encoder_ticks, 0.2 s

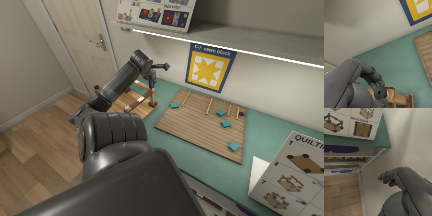R joints 119 101 -112 137 -105 82 -133, 277 -376 204, -25 4 -97, 95 -16 -26, 96, tips 15 -12 123, 21 106 124, 4 106 125, -13 107 122, -28 104 102. L joints -28 52 54 113 38 -90 38, 262 638 172, -1 1 -100, -57 -82 0, 21, tips 15 -27 124, 24 -62 125, 6 -63 125, -10 -42 56, -22 -42 51. Torso joints 365. Base. Head 62 46. Camera 28 72 619, 32 61 -72, 88 -47 0
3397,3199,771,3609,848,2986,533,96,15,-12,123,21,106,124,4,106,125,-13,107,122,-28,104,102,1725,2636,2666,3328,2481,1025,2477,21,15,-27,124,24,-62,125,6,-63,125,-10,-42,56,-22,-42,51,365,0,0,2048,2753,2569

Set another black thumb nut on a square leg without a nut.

3397,3199,771,3610,848,2986,533,96,15,-12,123,21,106,124,4,106,125,-13,107,122,-28,104,102,1705,2624,2703,3311,2554,1078,2342,6,16,-40,121,23,-56,123,6,-57,123,-10,-42,57,-21,-41,52,365,0,0,2048,2754,2569
